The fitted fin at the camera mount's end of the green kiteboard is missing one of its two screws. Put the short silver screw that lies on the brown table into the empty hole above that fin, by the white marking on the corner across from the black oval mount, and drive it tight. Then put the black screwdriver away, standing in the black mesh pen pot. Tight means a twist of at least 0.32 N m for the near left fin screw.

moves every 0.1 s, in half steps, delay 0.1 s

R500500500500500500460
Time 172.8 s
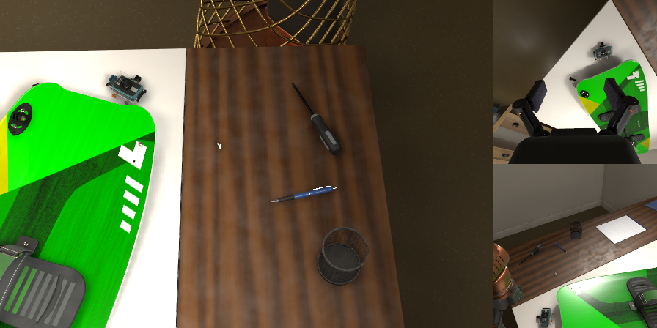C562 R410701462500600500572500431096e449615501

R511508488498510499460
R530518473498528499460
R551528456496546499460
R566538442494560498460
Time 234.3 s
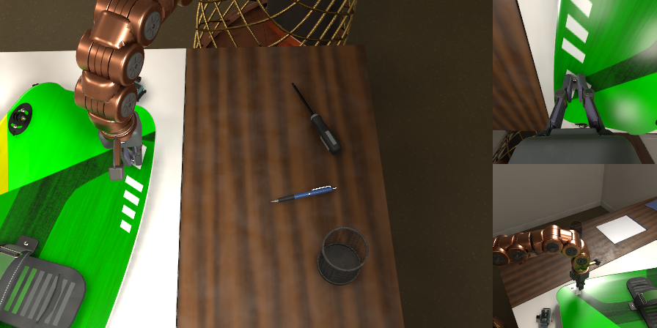C562 R438755386500600501400500497011e462687438

R497500500500504500500
hold
hold
hold
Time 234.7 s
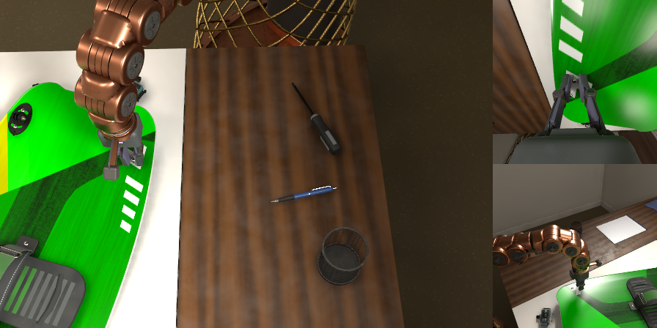C562 R438755386500600501400500501014e462686438

R500500500500454500500
R500498500500408500500
R500498500500390500500
R500496500501390498500e499534502
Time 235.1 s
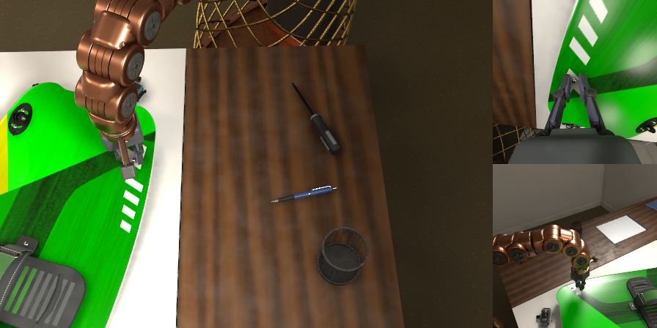C562 R438756386500600501408500460014e462685438

R500496500500400497500
R502502501501404498500e496542502
R500506503501416498500e502510501
R500500500500426500500
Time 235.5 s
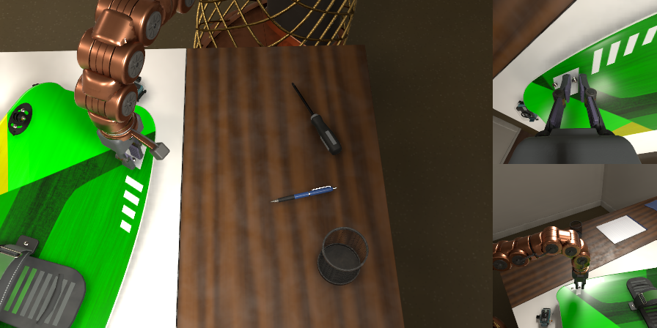C562 R438755386500600501455501411014e461691438

R497498500498432499500
R500500500498434499500
R500504503501430498500
R502502501501412498500
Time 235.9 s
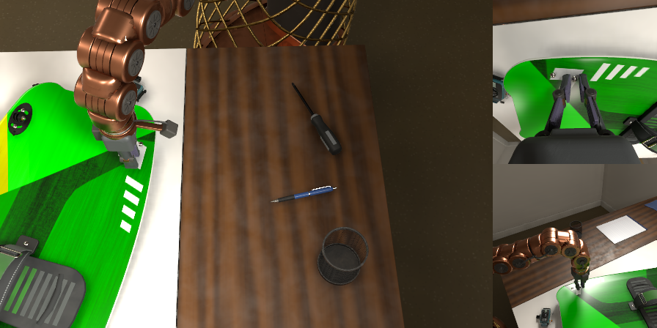C562 R438755386500600501504501400014e460694439

R499500502501394498500
R500498500501384498500
R500500500498382499500
R499498502498382499500
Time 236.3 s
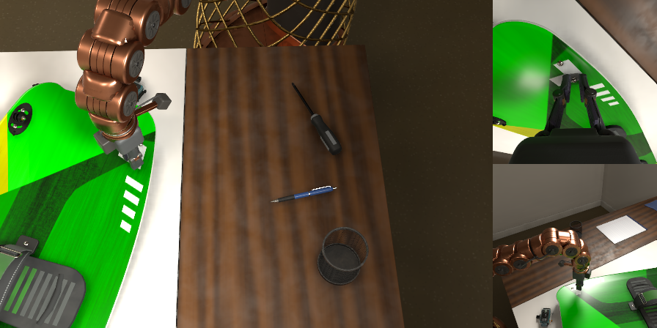C562 R438755386500600501572501431014e458694439

R497502500500384497500e483482510
R501500498501384498500
R499498502501386498500
R500496500498388499500
